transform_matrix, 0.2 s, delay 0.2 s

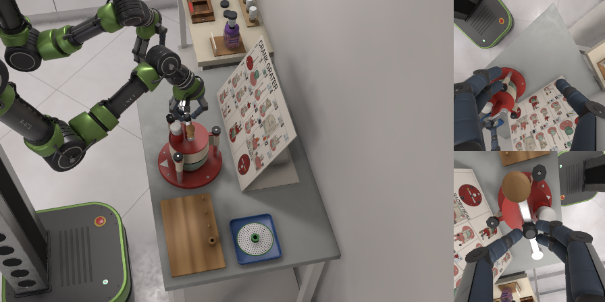R 525 4 246, -7 1 -100, -99 14 7, 18, tips 0 -19 144, 12 17 146, -12 16 145. L 454 223 301, 0 0 -100, 70 71 0, 80, tips 0 49 146, 12 -48 147, -12 -48 147. Base. Camera 407 -1062 1570, 13 56 -82, 98 -20 2
right matrix: -0.140 -0.988 -0.070 0.525 -0.990 0.139 0.013 0.004 -0.004 0.071 -0.997 0.246; gripper: 0.018; thumb: 0.000 -0.019 0.144; index: 0.012 0.017 0.146; middle: -0.012 0.016 0.145
left matrix: -0.711 0.703 0.003 0.454 0.703 0.711 -0.002 0.223 -0.004 0.000 -1.000 0.301; gripper: 0.080; thumb: 0.000 0.049 0.146; index: 0.012 -0.048 0.147; middle: -0.012 -0.048 0.147
base: 0.000 0.000 0.000

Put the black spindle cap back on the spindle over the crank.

right matrix: -0.140 -0.988 -0.071 0.525 -0.990 0.139 0.013 0.004 -0.003 0.072 -0.997 0.246; gripper: 0.035; thumb: 0.000 -0.027 0.145; index: 0.012 0.026 0.146; middle: -0.012 0.026 0.146
left matrix: -0.711 0.703 0.002 0.454 0.703 0.711 -0.002 0.223 -0.003 0.000 -1.000 0.301; middle: -0.012 -0.048 0.146
